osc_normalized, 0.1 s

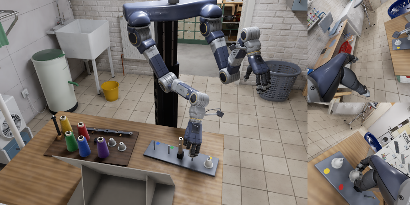R 635 -105 948, -5 -13 -99, 92 -40 1, 22, tips 14 27 124, 24 63 125, 7 65 125, -10 43 56, -22 42 51. L 514 234 1163, 0 0 -100, -100 0 0, 96, tips 15 12 123, 21 -106 124, 4 -106 125, -13 -107 122, -28 -104 102. Base. Camera 1337 -452 1756, -80 19 -57, 26 96 -4

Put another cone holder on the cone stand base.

[-0.002, 0.000, -0.014, 0.000, 0.000, 0.000, 0.84, 0.000, 0.000, 0.000, 0.000, 0.000, 0.000, 0.000, 0.000, 0.000, 0.000, 0.000, 0.000, 0.000, 0.000, 0.000, 0.000, 0.000, 0.000, 0.000, 0.000, 0.000, -1.00, 0.000, 0.000, 0.000, 0.000, 0.000, 0.000, 0.000, 0.000, 0.000, 0.000, 0.000, 0.000, 0.000, 0.000, 0.000, 0.000, 0.000, 0.000]
